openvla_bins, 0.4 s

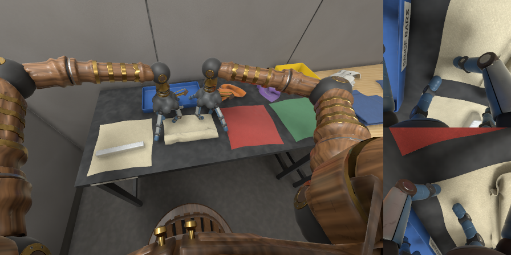R 82 -74 826, 0 58 81, -78 51 -36, 40, tips 0 -30 179, 146 0 157, 0 30 179, -146 0 158. L -126 -47 807, -1 59 81, 95 25 -18, 39, tips 0 29 179, 145 0 159, 0 -30 179, -143 0 160. Base. Head -10 54. Camera 653, 0 -58 -81

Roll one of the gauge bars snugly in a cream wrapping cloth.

128 130 131 128 128 128 52 128 128 128 128 128 128 128 128 128 128 128 128 128 130 131 128 128 128 51 128 128 128 128 128 128 128 128 128 128 128 128 128 128 128 128 128
